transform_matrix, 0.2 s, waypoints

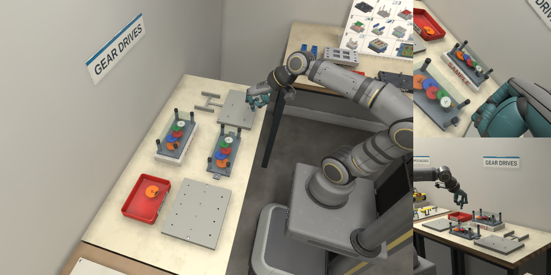R 372 -80 191, 0 0 -100, 100 1 0, 0, tips 18 37 68, 14 40 105, 5 36 63. Base. Camera 317 586 791, 21 -62 -75, -95 -31 -1
matrix: -0.010 1.000 -0.002 0.372 1.000 0.010 0.002 -0.080 0.002 -0.002 -1.000 0.191; gripper: 0.000; thumb: 0.018 0.037 0.068; index: 0.014 0.040 0.105; middle: 0.005 0.036 0.063
base: 0.000 0.000 0.000

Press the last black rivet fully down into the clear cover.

gripper: 0.010; thumb: 0.015 0.021 0.100; index: 0.014 0.072 0.108; middle: 0.004 0.047 0.091
